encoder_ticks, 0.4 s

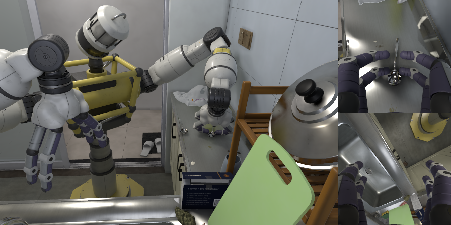R joints 118 42 -77 99 -66 115 128, 613 -308 192, 0 0 -100, -45 90 0, 202, tips 29 -117 235, 29 116 235, -29 116 235, -29 -116 235. L joints 138 31 -135 101 125 -107 -90, 559 438 21, -41 46 -79, 75 66 0, 29, tips 29 27 210, 29 -27 210, -29 -27 210, -29 27 210. Torso joints 327. Camera 1271 -437 678, -69 55 -46, 61 79 3
3387,2526,1176,3169,1298,3360,3500,202,29,-117,235,29,116,235,-29,116,235,-29,-116,235,3616,2401,511,3199,3471,836,1021,29,29,27,210,29,-27,210,-29,-27,210,-29,27,210,327

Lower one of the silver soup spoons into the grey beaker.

3387,2527,1176,3169,1299,3359,3500,202,29,-117,235,29,116,235,-29,116,235,-29,-116,235,3593,2370,540,3139,3486,881,1022,29,29,27,210,29,-27,211,-29,-28,211,-29,28,210,327
